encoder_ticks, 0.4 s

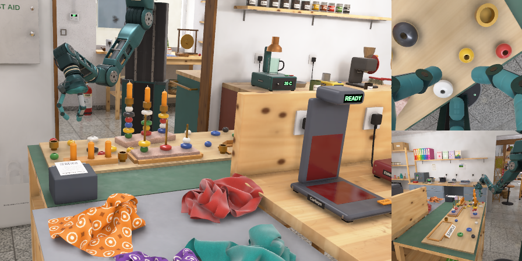R joints 23 37 84 40 -104 122, 563 -134 134, 0 0 -100, -64 -77 0, 40, tips 0 -28 152, 24 14 152, -24 14 152. Torso joints 735. Base. Camera 2102 446 525, -96 -7 -26, -9 99 6
2314,2474,2999,2500,864,3437,40,0,-28,152,24,14,152,-24,14,152,735,0,0,2048

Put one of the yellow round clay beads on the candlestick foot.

2337,2424,2905,2480,990,3356,41,0,-29,152,25,14,152,-25,15,152,735,0,0,2048
